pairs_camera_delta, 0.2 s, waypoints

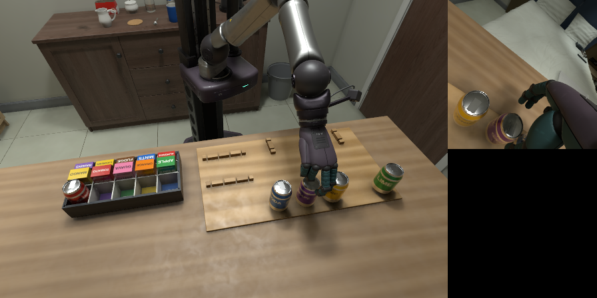R 224 69 604, 3 67 74, 16 73 -67, 66, tips 15 6 124, 23 87 126, 6 87 126, -10 40 66, -22 39 60. Base. Camera 623, -3 -67 -74

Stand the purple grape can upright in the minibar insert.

position x=+0 y=+5 z=+6 rotation rx=+0.0 ry=-0.2 rz=-0.2 grip=-10 thumb thumb_x=+0 thumb_y=+6 thumb_z=+0 index index_x=+0 index_y=-4 index_z=+0 middle middle_x=+0 middle_y=-5 middle_z=+0 ring ring_x=+0 ring_y=+0 ring_z=-1 little little_x=+0 little_y=+0 little_z=+0
